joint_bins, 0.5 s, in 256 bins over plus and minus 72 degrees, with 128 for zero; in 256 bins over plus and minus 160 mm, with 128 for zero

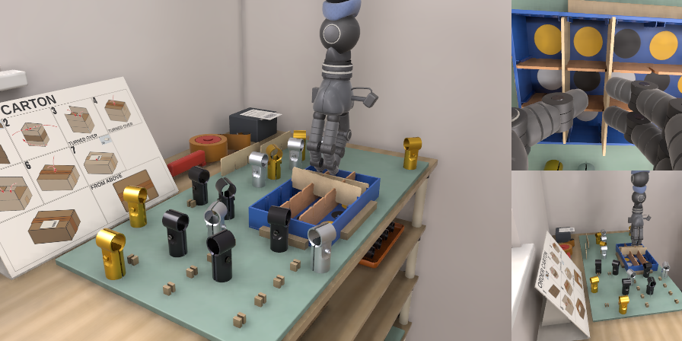R joints -4 125 -80 126 -3 -2 89, 143 -742 113, 3 0 -100, 99 11 3, 15, tips 0 -20 176, 15 18 178, -15 18 178. Torso joints 876. Base. Camera 949 -264 470, -70 -60 -38, -65 76 -1

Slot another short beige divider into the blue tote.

127 127 130 125 125 130 129 25 128 128 128 128 128 128 128 128 128 128 128 128 128
